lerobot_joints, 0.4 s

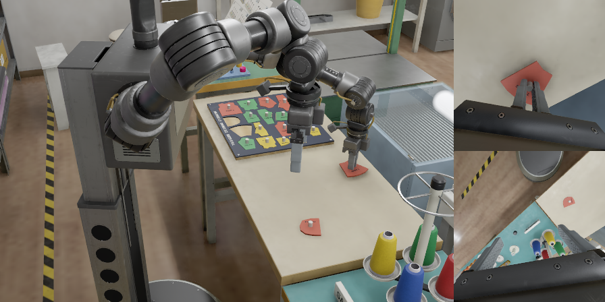R joints 147 37 -124 115 -76 41 167, 439 -295 434, 0 0 -100, 13 99 0, 110. L joints 81 13 -115 37 -65 16 92, 659 279 24, 0 0 -100, 47 89 0, 12. Torso joints 781. Base. Camera 384 -1244 1033, -9 84 -54, 100 10 -1
{"right_j1.pos": 147.1, "right_j2.pos": 37.1, "right_j3.pos": -124.1, "right_j4.pos": 115.3, "right_j5.pos": -76.1, "right_j6.pos": 41.1, "right_j7.pos": 167.2, "right_grip.pos": 100, "left_j1.pos": 80.7, "left_j2.pos": 13.1, "left_j3.pos": -115.2, "left_j4.pos": 37.5, "left_j5.pos": -65.5, "left_j6.pos": 15.5, "left_j7.pos": 92.0, "left_grip.pos": 10, "t1.pos": 780.7, "forward.pos": 0.0, "left.pos": 0.0, "turn_left.pos": 0.0}

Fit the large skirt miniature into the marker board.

{"right_j1.pos": 147.1, "right_j2.pos": 37.0, "right_j3.pos": -124.1, "right_j4.pos": 115.2, "right_j5.pos": -76.1, "right_j6.pos": 41.2, "right_j7.pos": 167.2, "right_grip.pos": 100, "left_j1.pos": 87.3, "left_j2.pos": 21.8, "left_j3.pos": -115.9, "left_j4.pos": 57.9, "left_j5.pos": -65.5, "left_j6.pos": 11.8, "left_j7.pos": 90.5, "left_grip.pos": 0, "t1.pos": 780.3, "forward.pos": 0.0, "left.pos": 0.0, "turn_left.pos": 0.0}
